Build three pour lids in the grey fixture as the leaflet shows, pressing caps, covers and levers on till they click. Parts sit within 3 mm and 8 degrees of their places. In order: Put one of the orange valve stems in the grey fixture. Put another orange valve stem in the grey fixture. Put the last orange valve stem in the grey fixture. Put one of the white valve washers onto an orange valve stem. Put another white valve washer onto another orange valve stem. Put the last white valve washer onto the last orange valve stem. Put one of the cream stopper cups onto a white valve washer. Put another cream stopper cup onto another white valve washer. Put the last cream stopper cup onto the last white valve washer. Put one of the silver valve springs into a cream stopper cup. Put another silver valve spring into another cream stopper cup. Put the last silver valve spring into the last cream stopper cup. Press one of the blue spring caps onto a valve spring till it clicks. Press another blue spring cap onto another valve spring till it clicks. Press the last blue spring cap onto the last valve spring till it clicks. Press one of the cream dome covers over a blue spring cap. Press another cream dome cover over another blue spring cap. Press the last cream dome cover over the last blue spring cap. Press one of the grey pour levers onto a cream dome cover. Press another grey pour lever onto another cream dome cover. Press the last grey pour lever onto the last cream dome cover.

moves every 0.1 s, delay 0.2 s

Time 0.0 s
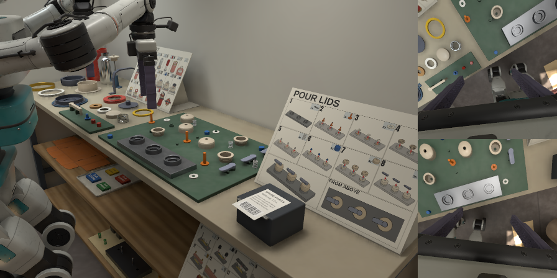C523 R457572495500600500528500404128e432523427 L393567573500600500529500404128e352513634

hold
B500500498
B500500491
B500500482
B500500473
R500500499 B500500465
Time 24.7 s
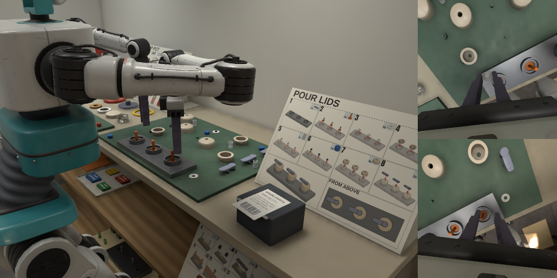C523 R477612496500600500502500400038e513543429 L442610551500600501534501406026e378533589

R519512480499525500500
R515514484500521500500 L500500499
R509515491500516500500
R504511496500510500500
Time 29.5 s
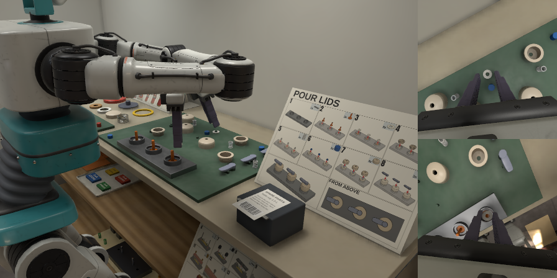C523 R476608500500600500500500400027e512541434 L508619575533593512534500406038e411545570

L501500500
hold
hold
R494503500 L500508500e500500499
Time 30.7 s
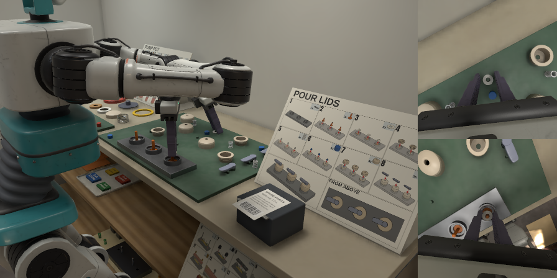C523 R472616500500600500500500400027e511546436 L510627576535593513534500406038e413549567

R500502500
hold
hold
R500500500500500500540 L500501500500500500481
R500500500500500500540
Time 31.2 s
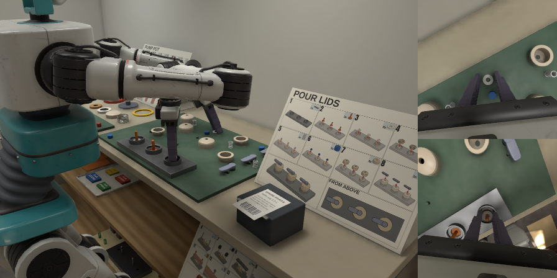C523 R472620500500600500500500400027e511547436 L510627576535593513534500406038e413549567

R500500500500500500540
R500500500500500500540
R500500500500500500531
hold
R500498500
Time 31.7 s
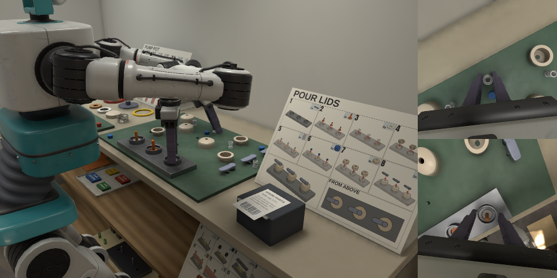C523 R472620499500600500500500400067e511547436 L510627576535593513534500406026e413549567

R500491500 L500501500500500500493
R502483502
R509479507500497499500
R518480514500494498500
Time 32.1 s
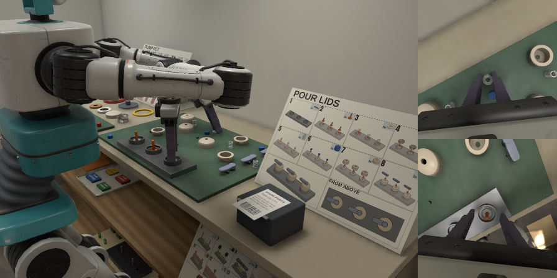C523 R472617500500600500500500400068e511547436 L510627576535593513534500406026e413549567

R528490523500489497500
R536500530500485496500
R540505533501483495500
R541506533502482494500
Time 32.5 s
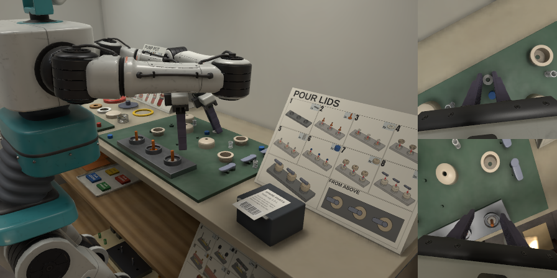C523 R481611507503600500512499401068e511542438 L510627576535593513534500406026e413549567

R541506533503481494500
R541506534503481494500 L500500500
R541506533503481494500 L499493500
R540506533504480494500 L497486497
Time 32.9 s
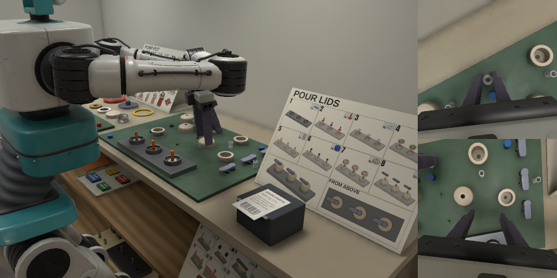C523 R499613521510599504539500408068e510542445 L510627576535593513534500406026e413549567

R540506533504481495500 L489483488
R540506533504482495500 L481484479
R536506530504485496500 L473487472e481485518
R531505525504488497500 L469488467e482485516
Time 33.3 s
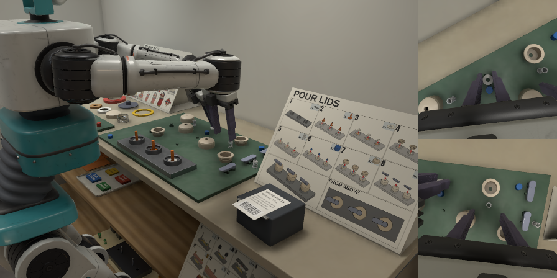C523 R517616535514598511563500423068e507543452 L507621572536593513534500406026e410546570

R524504519503491497500 L467489464e484488513
R516503514502494498500 L467491464e486491510
R508501508 L467491465e488492508
R503500502501499499500 L467490464e491491506
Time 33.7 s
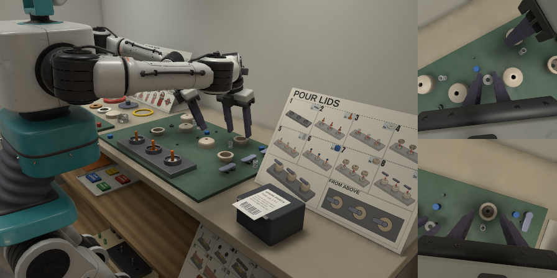C523 R529618545515597517576500435068e503545459 L493616558536592513534500406026e402540577

L467491463e494492504
L467491464e498492501
L467491465e498493501
Re500501500 L468491466e501494498
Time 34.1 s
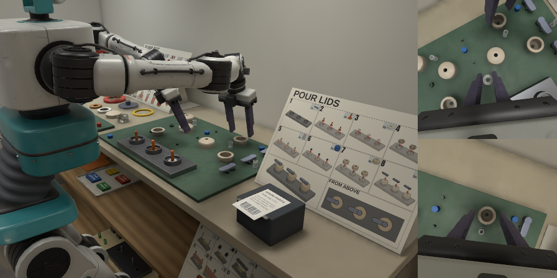C523 R530618546515597518577500436068e502545461 L478612542536592513534500406026e398536580

L472492469e504496497
Re500497501 L477492473e506495496
L482496479e507498495
L488496486
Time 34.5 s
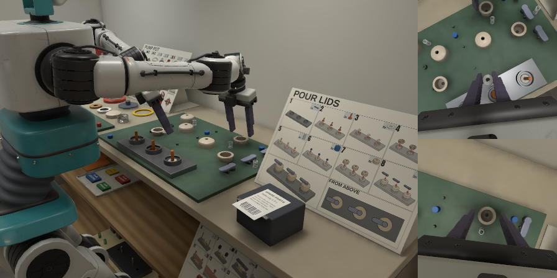C523 R530618546515597519577500436068e503545461 L465609528536593513534500406026e398533580

L493499493
hold
hold
hold
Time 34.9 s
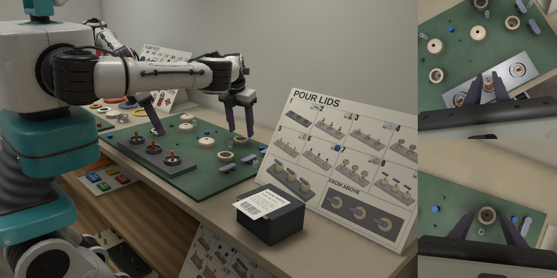C523 R530618546515597519577500436068e503545461 L460607523535593513534500406026e400533579

R500507501 L494504498
R500514501 L488507495
R500517500 L488512496
R501514500 L492515498
R501508500 L496516499
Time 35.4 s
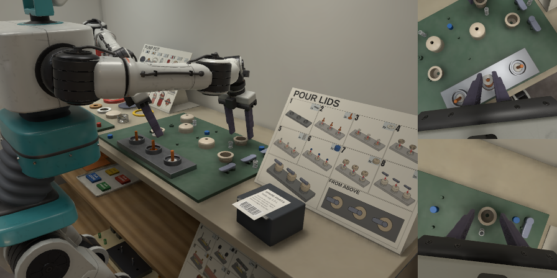C523 R530620546515597519577500436068e502547461 L459608523535593513534500406026e399534579

L499515499
L500514500
L500512500
R500500500 L500507500
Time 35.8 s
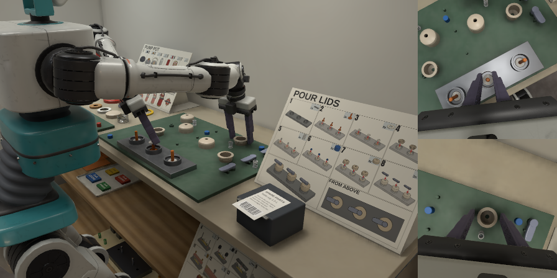C523 R531625546515597519577500436068e501548462 L456615522535593513534500406026e400538579

hold
hold
hold
R500500500500500500478 L500500500500500500540
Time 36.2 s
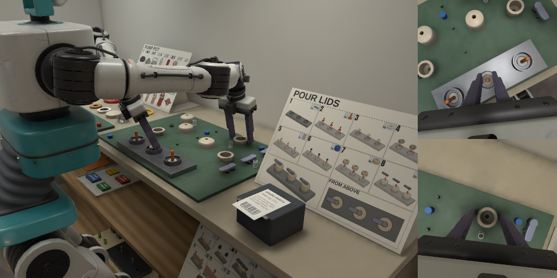C523 R531624546515597519577500436068e502548462 L456619522535593513534500406026e400540579

L500500500500500500540
L500500500500500500540
L500500500500500500540
L500500500500500500540
L500500500500500500525
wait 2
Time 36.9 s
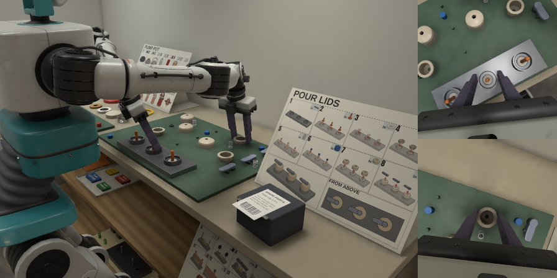C523 R531624546515597519577500436052e502548462 L456619522535593513534500406065e400540579

R499496500 L500495500
R498488499 L500487500e500488501
R490481497 L499481505500500501500
R478479494500499500500 L499480515499500502500
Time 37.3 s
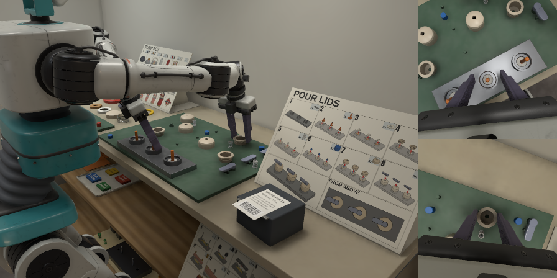C523 R530623546516597519577500436052e502548461 L456617522535593513534500406068e400540579

R466482491500497500500 L498486528498500505500
R457486488499497500500 L496498540497500508500
R452491486499497501500 L495506547496500510500
R450492486499496501500 L495510549496500512500
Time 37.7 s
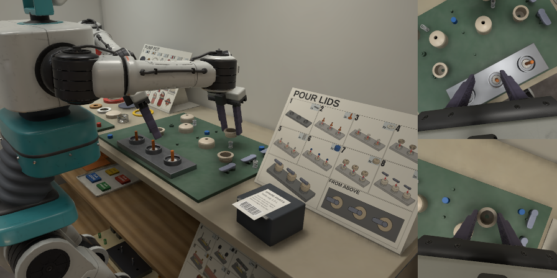C523 R519615543516597520578500438052e505543456 L455610530530595511534500406068e394534583

R450493485499496501500 L495510548496500512500
R450493486500496501500 L495510548496500511500
R449493486500496501500 L495509545497500510500e493500502
R449492486499497501500 L496508540498500509500
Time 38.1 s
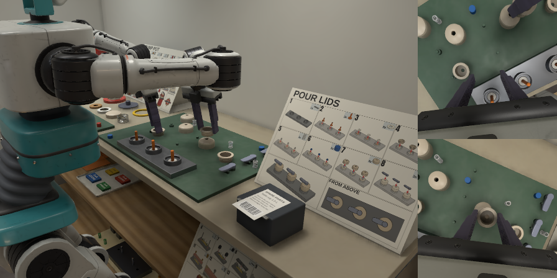C523 R500612538515597520581499441052e507541452 L453614549515599505534500406068e382535588

R450492486499497501500 L497506532498500506500
R450492487499496501500 L498505523499500504500
R453493487 L499503514500500503500
R459494488500497500500 L499501505
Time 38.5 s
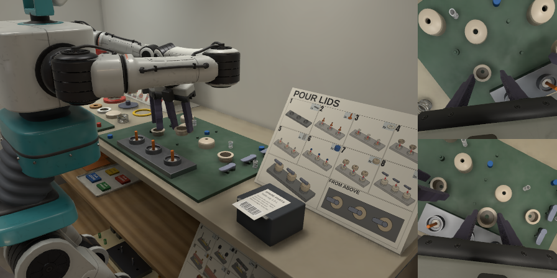C523 R476608531513597521584500446052e507539453 L452618568502600500534499406068e380536588

R467496491
R476497493
R485498496499499501500
hold
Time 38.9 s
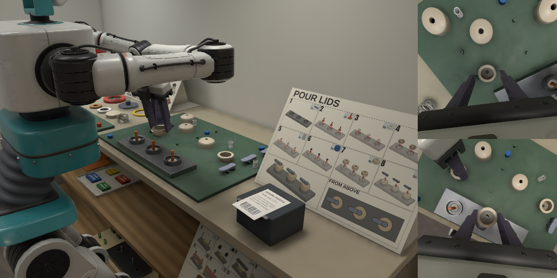C523 R459605527513597521586500449052e504538459 L451618570500600500534500406068e380536588

hold
R500500500
hold
R499501497 L500504500
R496504491 L500512500
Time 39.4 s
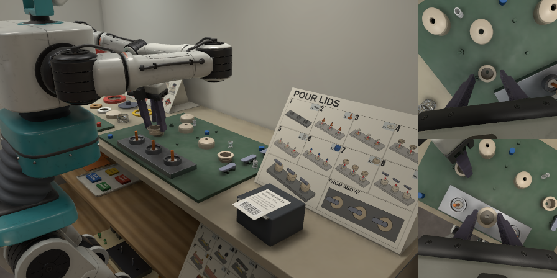C523 R457605526512597521587500450052e503537461 L451618570500600500534500406068e380536588

R495508489 L500517500
R496512491 L500517500
R498514495 L499512500
R499514498 L499505500
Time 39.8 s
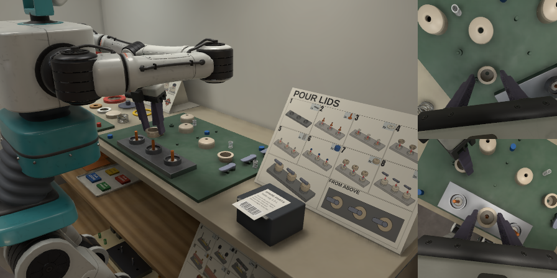C523 R455607523512597521586500450052e503538460 L451622570500600500534500406068e381538588

R499514499 L500501500
R500514500
R501514501
R500513500
